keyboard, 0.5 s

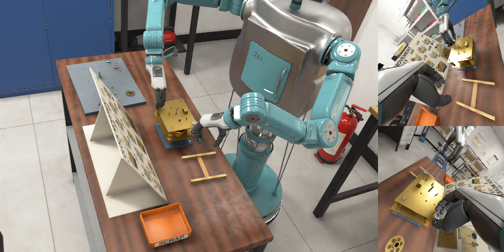R -2 920 1106, 0 100 -4, 19 -4 -98, 21, tips 15 29 124, 24 64 125, 6 65 125. L 168 861 864, 0 100 0, 92 0 -39, 33, tips 16 -23 124, 21 -71 126, 4 -71 126. Base. Camera 1892, 8 68 73, 99 -12 0

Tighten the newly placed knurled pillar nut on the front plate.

R> a1 r1 s1 q45
